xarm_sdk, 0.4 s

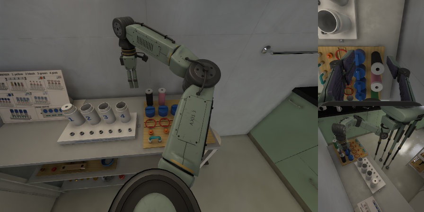R 768 85 225, 0 0 -100, 100 0 0, 66. Base. Head -5 45. Camera 237 -7 549, 71 -6 -71, -9 -100 0
arm.set_servo_cartesian([767.6, 85.3, 224.7, -180.0, -0.2, 89.9])
arm.set_gripper_position(467)
base.move(0.0, 0.0, 0.0)
head.move(-5.0, 44.9)

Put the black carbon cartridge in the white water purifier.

arm.set_servo_cartesian([790.0, 16.1, 211.1, -180.1, 0.1, 89.9])
base.move(0.0, -0.1, 0.0)
